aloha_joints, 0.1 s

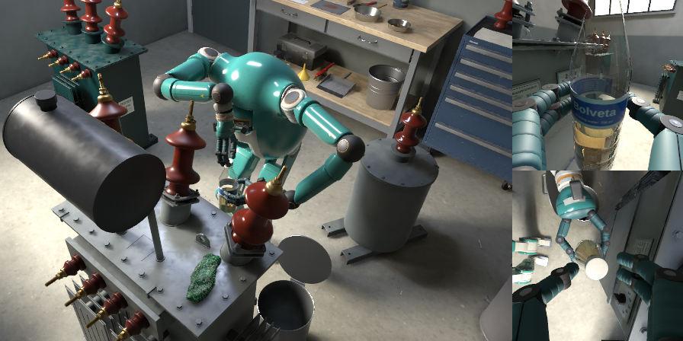R joints 120 15 -57 84 86 -93 76, 412 195 1030, 11 25 -96, 94 29 19, 47, tips 0 -33 146, 12 32 147, -12 32 147. L joints 84 93 -116 120 -122 -53 -88, 412 200 887, 47 -88 0, -88 -47 0, 59, tips 0 40 145, 12 -36 146, -12 -36 146. Torso joints 414. Camera 1306 974 1996, -61 -45 -65, -63 77 6
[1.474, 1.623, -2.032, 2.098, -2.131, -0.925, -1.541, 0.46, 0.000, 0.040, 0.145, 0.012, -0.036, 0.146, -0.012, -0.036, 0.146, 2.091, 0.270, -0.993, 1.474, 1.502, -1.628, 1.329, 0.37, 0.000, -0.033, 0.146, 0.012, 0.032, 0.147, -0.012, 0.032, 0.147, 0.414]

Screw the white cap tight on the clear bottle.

[1.475, 1.625, -2.032, 2.099, -2.132, -0.924, -1.540, 0.35, 0.000, 0.016, 0.140, 0.012, -0.018, 0.143, -0.012, -0.018, 0.143, 2.163, 0.174, -1.019, 1.255, 1.581, -1.743, 0.829, 0.38, 0.000, -0.033, 0.146, 0.012, 0.032, 0.147, -0.012, 0.032, 0.146, 0.414]
